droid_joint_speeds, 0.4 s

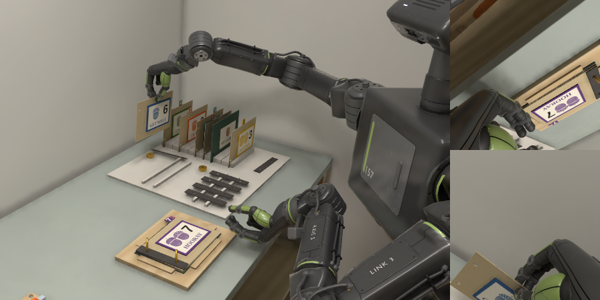R joints 76 80 -61 87 53 -70 47, 514 -599 1064, 14 -12 -98, 76 -62 18, 0, tips 15 42 124, 23 53 125, 6 53 125, -10 41 57, -22 41 52. L joints 54 7 -95 124 1 -85 -102, 356 -146 938, 81 -59 5, 1 9 100, 17, tips 15 -31 125, 24 -62 126, 7 -63 125, -10 -40 66, -21 -39 60. Torso joints 417. Base. Camera 567 738 1528, -18 -89 -42, -98 17 7

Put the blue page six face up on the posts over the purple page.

[-0.06, 0.22, 0.20, 0.26, 0.93, -0.18, 0.27, 1.00, 0.000, 0.000, 0.000, 0.000, 0.000, 0.000, 0.000, 0.000, 0.000, 0.000, 0.000, 0.000, 0.000, 0.000, 0.000, 0.17, -0.04, -0.50, -0.22, -0.73, 0.45, -0.22, 0.81, 0.000, 0.000, 0.000, 0.000, 0.000, 0.000, 0.000, 0.000, 0.000, 0.000, 0.000, 0.000, 0.000, 0.000, 0.000, 0.000, 0.000, 0.000, 0.000]
